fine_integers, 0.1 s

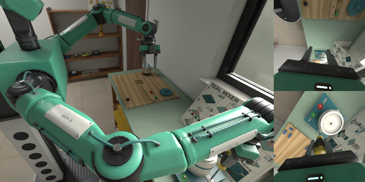R 665 -603 196, -4 2 -100, 59 80 -1, 32. L 619 -68 311, -5 -36 -93, 99 -15 1, 50. Base. Camera 275 -729 647, 30 76 -57, 94 -35 3
66490,-60272,19584,-9708,-29440,-101,3230,61937,-6780,31113,21702,18691,-4046,5026,0,0,0

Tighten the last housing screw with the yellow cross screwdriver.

66521,-60183,19255,-13589,-27908,-229,7,61951,-6798,31102,21705,18693,-4047,5026,6,1,-1
